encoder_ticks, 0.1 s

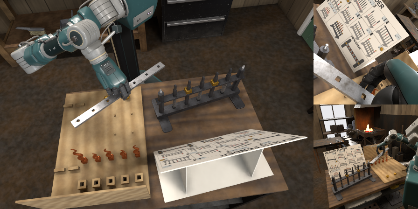R joints 133 98 -100 127 84 -88 32, 393 -364 225, 0 0 -100, 100 -7 0, 22, tips 15 28 124, 23 66 125, 6 65 126, -10 43 56, -22 42 51. Torso joints 564. Base. Camera 799 -569 823, -39 36 -85, 72 70 -4
3558,3159,905,3489,3005,1050,2414,22,15,28,124,23,66,125,6,65,126,-10,43,56,-22,42,51,564,0,0,2048

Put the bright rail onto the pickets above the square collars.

3527,3024,905,3510,2959,1025,2663,7,17,53,115,22,53,122,5,52,120,-10,42,56,-22,42,51,564,0,0,2048
